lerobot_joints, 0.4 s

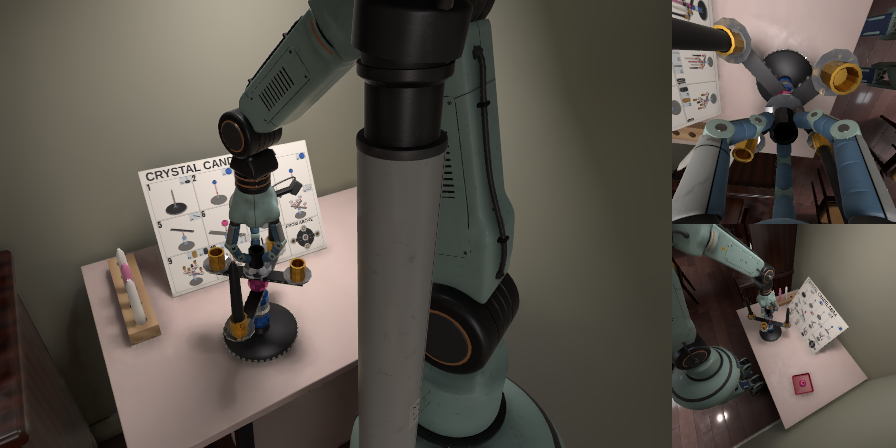R joints -7 6 124 -1 42 -138, 360 48 233, 1 0 -100, -83 55 -1, 24, tips 0 -21 146, 18 10 146, -17 10 145. Torso joints 273. Base. Camera -165 403 769, 54 -59 -59, -70 -71 7
{"j1.pos": -7.3, "j2.pos": 5.6, "j3.pos": 123.9, "j4.pos": -1.2, "j5.pos": 41.9, "j6.pos": -138.3, "grip.pos": 17, "thumb_x.pos": 0.0, "thumb_y.pos": -20.7, "thumb_z.pos": 145.8, "index_x.pos": 17.7, "index_y.pos": 10.0, "index_z.pos": 145.6, "middle_x.pos": -16.9, "middle_y.pos": 9.8, "middle_z.pos": 145.2, "t1.pos": 273.3, "forward.pos": 0.0, "left.pos": 0.0, "turn_left.pos": 0.0}

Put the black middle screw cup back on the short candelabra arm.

{"j1.pos": -7.7, "j2.pos": 5.9, "j3.pos": 124.0, "j4.pos": -2.2, "j5.pos": 41.9, "j6.pos": -137.2, "grip.pos": 7, "thumb_x.pos": 0.0, "thumb_y.pos": -11.6, "thumb_z.pos": 141.8, "index_x.pos": 5.6, "index_y.pos": 3.0, "index_z.pos": 139.6, "middle_x.pos": -5.8, "middle_y.pos": 2.8, "middle_z.pos": 139.2, "t1.pos": 273.4, "forward.pos": 0.0, "left.pos": 0.0, "turn_left.pos": 0.0}
